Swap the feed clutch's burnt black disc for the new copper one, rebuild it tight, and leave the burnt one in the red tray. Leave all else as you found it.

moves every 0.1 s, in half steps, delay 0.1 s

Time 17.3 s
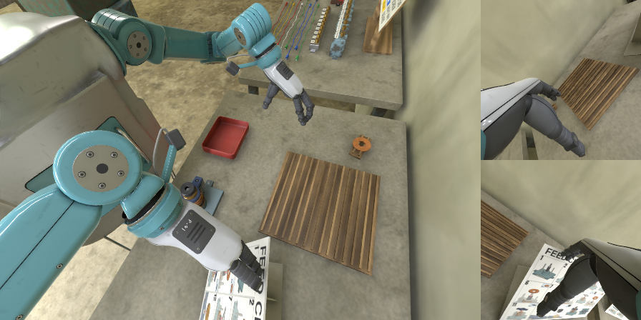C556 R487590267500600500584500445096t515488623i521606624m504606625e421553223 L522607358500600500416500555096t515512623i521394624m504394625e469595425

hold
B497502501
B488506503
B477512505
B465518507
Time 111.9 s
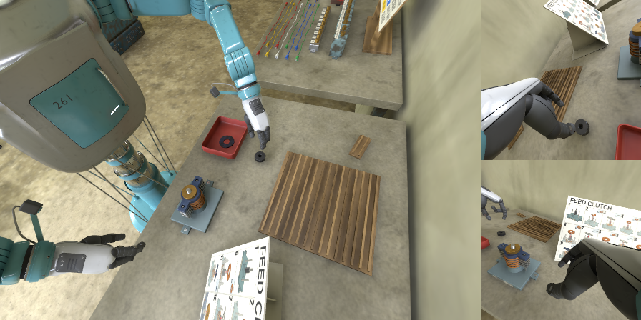C556 R427621278518586547594498466026t515519624i515575625m506543574e326566252 L503631355499600499450500586026t515482624i515425626m507456574e467565443

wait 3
L500500500
hold
hold
Lt500501500i500498500m500500501
Lt500507501i501491501m499500511
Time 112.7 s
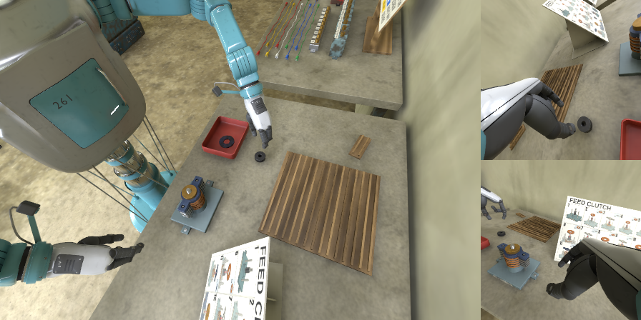C556 R427621278518586547594499466026t515519624i515575625m506543574e325565252 L504631356500600499451500587026t515482624i515425626m507456574e467565443

Lt500518501i503480501m498490532
Lt500526500i505478500m498462547
Lt500523498i505480498m498441538
Lt500514497i503488497m500456518
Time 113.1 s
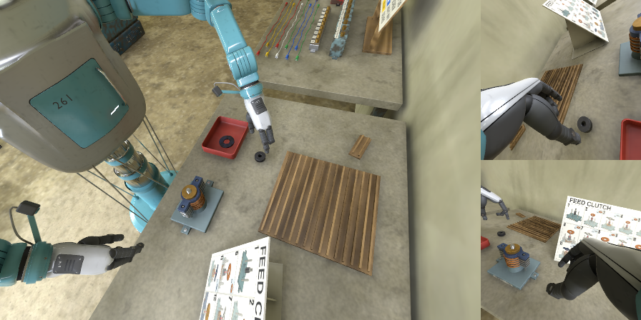C556 R427621278518586547594499466026t515519624i515575625m506543574e325565252 L504631356500600499451500587069t515503625i519403626m504435617e467565443

Lm500474501
Lm500488499
Lt500501500
hold
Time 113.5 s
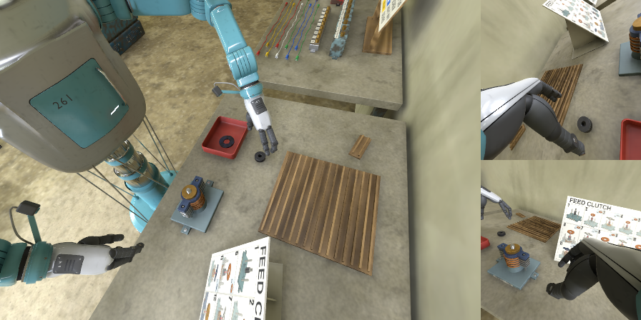C556 R427621278518586547594499466026t515519624i515575625m506543574e325565252 L504631356500600499451500587096t515511623i521398625m504396625e467565443

L500506500t500490501i500503500m500509500
L500520500t500483502i500509500m500512500
L500542500t500485501m500512500e501514490
L500568500t500488500i500505499m500512500e499526484
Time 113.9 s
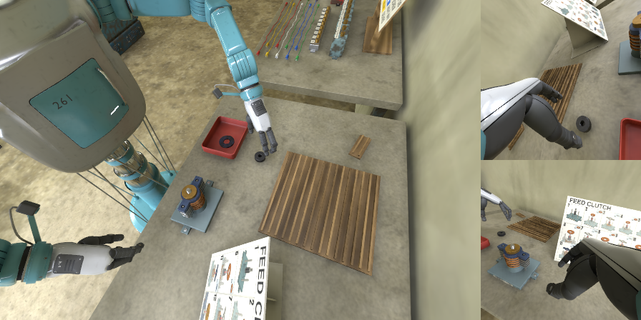C556 R427621278518586547594499466026t515519624i515575625m506543574e325565252 L504634356500600499450501587080t515500625i521406627m504404625e467566443

L500580500t500490500i500507499m500512500
L500576502t500495500i500510500m500510500
L500560502t500496500i500509500m500505500
L500544500t500496500i501500500m500501500
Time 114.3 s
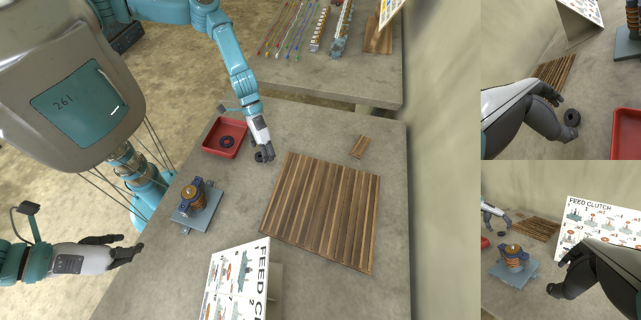C556 R427621278518586547594499466026t515519624i515575625m506543574e325565252 L504649356500600499450500587059t515490625i521415626m504417625e466573439

L500528500t501484498i500506499m500505499
L500512500t500501500i500500499m500501500
Lt500490499i500510499m500505499
L500500500t499507500i500499500m500498500
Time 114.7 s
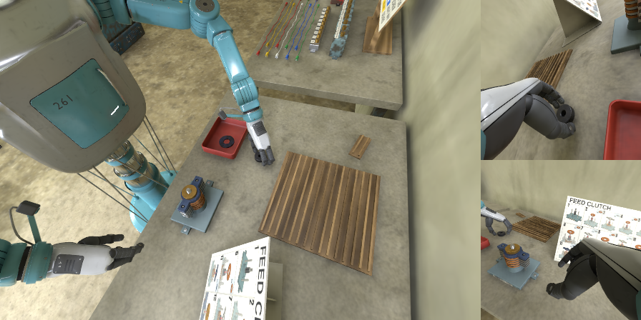C556 R427621278518586547594499466026t515519624i515575625m506543574e325565252 L504654356500600499451501587048t516483624i521419625m504420625e465576438

hold
hold
hold
hold
hold
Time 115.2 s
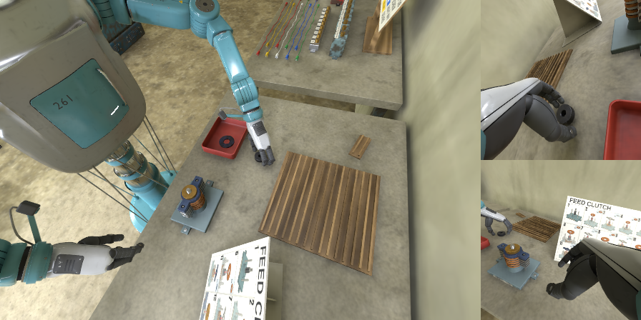C556 R427621278518586547594499466026t515519624i515575625m506543574e325565252 L504654356500600499451501587054t515487624i521419625m504418625e465576438

Lt500494500i500505500m500504500
hold
Li500505500m500504500
Lt500496500i500505500m500504500
Lm500504500
Lt500497500i500504500m500504500
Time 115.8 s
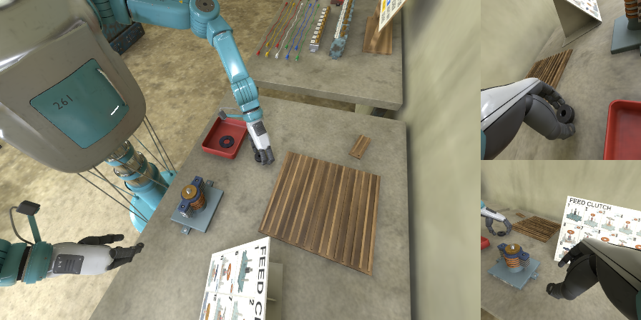C556 R427621278518586547594499466026t515519624i515575625m506543574e325565252 L504654356500600499451501587042t515481624i521425625m504423625e465576438

Lt500497500i500504500m500504500
Lt500497500i500504500m500504500
Lt500497500i500499500m500504500
Lt500501500m500504500
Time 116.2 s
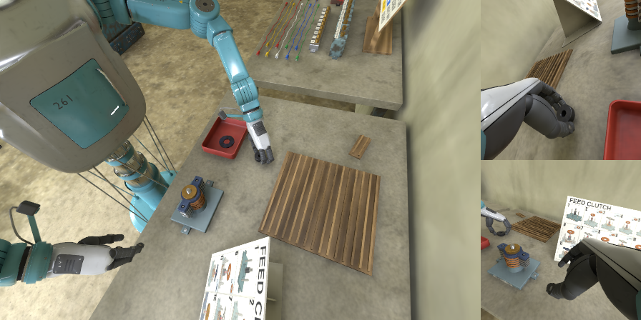C556 R427621278518586547594499466026t515519624i515575625m506543574e325565252 L504654356500600499451501587035t515479624i521429625m504428625e465576438

Lm500504500
Lt501495500i500504500m500501500
Lt501487498i500509499m500502499
Lt501488498i500507499m500501499
Lt501489498i500506499m500502499
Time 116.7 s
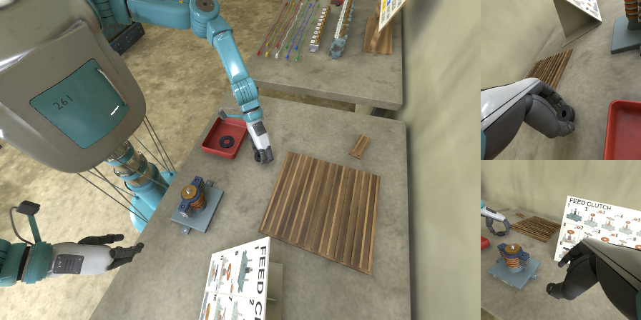C556 R427621278518586547594499466026t515519624i515575625m506543574e325565252 L504654356500600499451500587032t515477624i521430625m504431625e465576438

L500500500t501487497i500508498m500504499
Lt501485497i499509498
hold
Lt501483496i499511497m500506498
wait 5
L496490498
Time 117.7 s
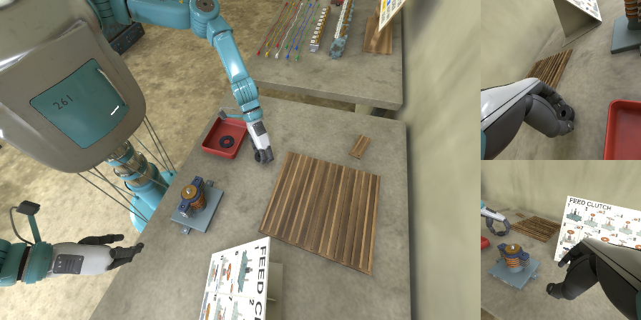C556 R427621278518586547594499466026t515519624i515575625m506543574e325565252 L504654356500600499450500587031t515476624i521430625m504431625e465576438

L493476493
L481458484
L468446473
L452446457t502481495i500512497m501506498e507472489
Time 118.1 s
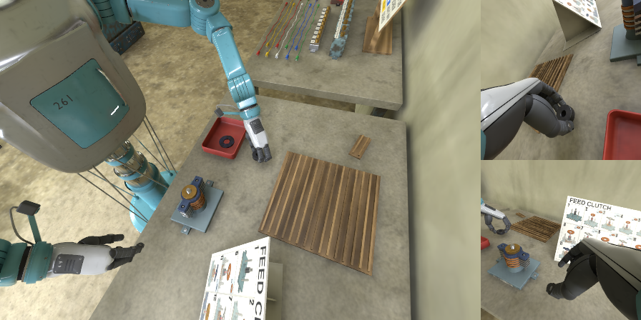C556 R427621278518586547594499466026t515519624i515575625m506543574e325565252 L502648354500600499451501587031t515476624i521430625m504431625e466574439

L439452446t502479494i500514497m501507498
L427458439t502477493i500515496m501508498
L425460437
L427460437
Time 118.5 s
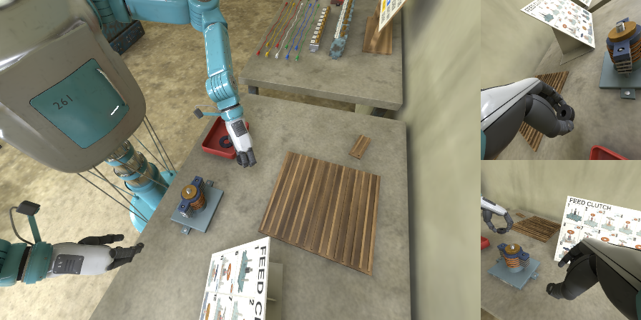C556 R427621278518586547594499466026t515519624i515575625m506543574e325565252 L489638343500600499450501587030t515476624i522430625m504431625e467570435

L427462437e501486448
L427460437502502500500
L427460437
L427460437
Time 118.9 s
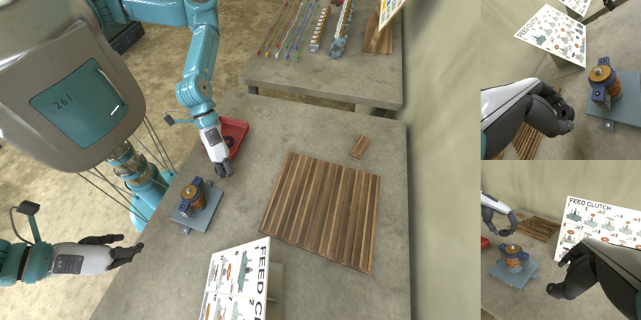C556 R427621278518586547594499466026t515519624i515575625m506543574e325565252 L473630330500600500451500587030t515475624i522430625m504431625e467568425

L427462439
L433470444e488486437
L440478448
L457492462
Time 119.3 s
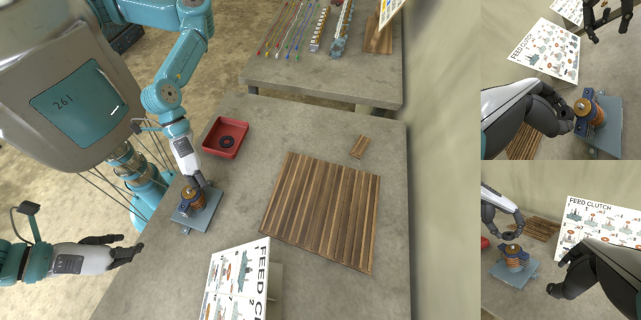C556 R427621278518586547594499466026t515519624i515575625m506543574e325565252 L459623318500600500451500587030t515475624i522430625m504430625e465565412

L474504478
hold
L498504498
hold
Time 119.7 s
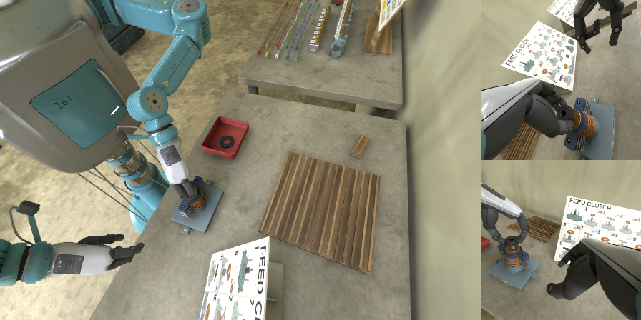C556 R427621278518586547594499466026t515519624i515575625m506543574e325566252 L454624314500600500451500587030t515475624i522430625m504430625e463566405

hold
L500498500t503478494i498515496m500509497
hold
hold
L500502504
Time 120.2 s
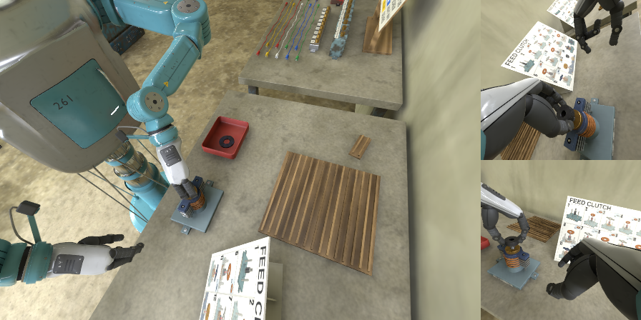C556 R427621278518586547594499466026t515519624i515575625m506543574e325566252 L454624314500600500451500587030t515475624i522430625m504431625e463566405

L498506504
L498508504
L498508502500506500500
L500506502502534500500
